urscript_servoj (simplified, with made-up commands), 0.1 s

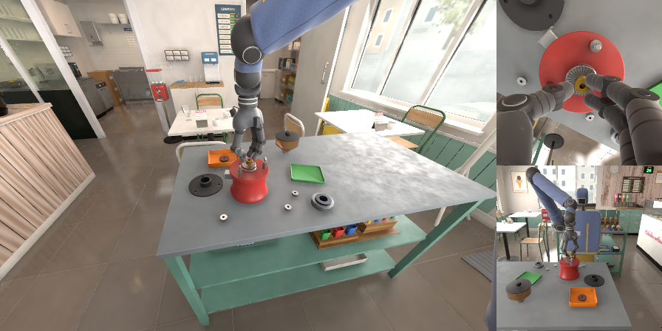R joints 148 18 -135 115 -48 40 -124, 664 -78 1019, 0 0 -100, 55 -83 0, 14, tips 0 -19 176, 15 17 178, -15 18 178. Torso joints 502. Camera 143 -14 1335, 82 -10 -57, -12 -99 0
servoj([2.5775, 0.3192, -2.3645, 2.0007, -0.8409, 0.7032, -2.1692])
rq_move(231)
set_thumb([0.000, -0.019, 0.176])
set_index([0.015, 0.017, 0.178])
set_middle([-0.015, 0.018, 0.178])
set_torso([0.502])

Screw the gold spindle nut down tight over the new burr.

servoj([2.5830, 0.3081, -2.3862, 2.0050, -0.8106, 0.6997, -2.4031])
rq_move(243)
set_thumb([0.000, -0.015, 0.176])
set_index([0.015, 0.013, 0.178])
set_middle([-0.015, 0.014, 0.178])
